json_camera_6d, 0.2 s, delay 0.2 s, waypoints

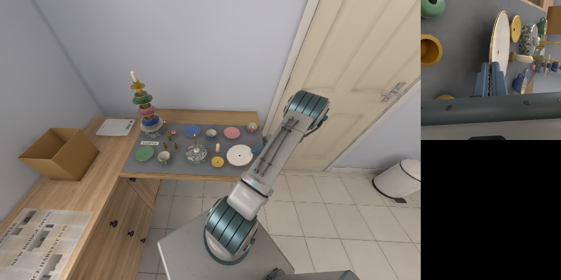R 238 64 843, -83 42 36, -55 -53 -65, 3. Base. Head -31 48. Camera 1553, 0 -67 -74
{"arm": {"position": [0.238, 0.064, 0.843], "rotation": [0.085, 0.737, -0.670, -0.550, -0.526, -0.649], "gripper": 0.003}, "base": [0.000, 0.000, 0.000], "head": [-0.541, 0.831]}

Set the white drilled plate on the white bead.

{"arm": {"position": [0.238, 0.039, 0.815], "rotation": [0.085, 0.739, -0.668, -0.465, -0.564, -0.683], "gripper": 0.000}, "base": [0.001, 0.000, 0.001], "head": [-0.539, 0.831]}
